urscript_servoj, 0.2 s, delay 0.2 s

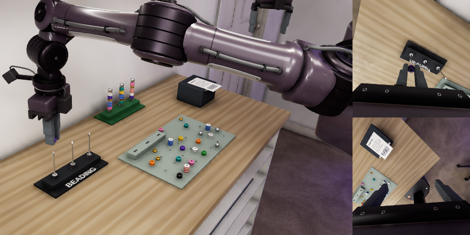R joints 138 24 -136 78 -80 47 156, 555 -229 1209, 0 0 -100, -43 -90 0, 110. L joints 111 55 -129 53 -80 22 126, 529 549 1025, 0 0 -100, 65 -76 0, 15. Torso joints 790. Base. Camera -205 831 1509, 65 -59 -47, -62 -77 11
servoj([2.4161, 0.4109, -2.3761, 1.3586, -1.3889, 0.8144, 2.7146]) # right
rq_move(0) # right
servoj([1.9321, 0.9569, -2.2465, 0.9182, -1.3906, 0.3893, 2.2070]) # left
rq_move(221) # left
set_torso([0.790])
set_base([0.000, 0.000, 0.0000])

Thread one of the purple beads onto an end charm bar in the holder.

servoj([1.8310, 0.9609, -2.2188, 0.9137, -1.3081, 0.3782, 2.2348]) # left
rq_move(255) # left
set_base([0.000, 0.000, 0.0005])
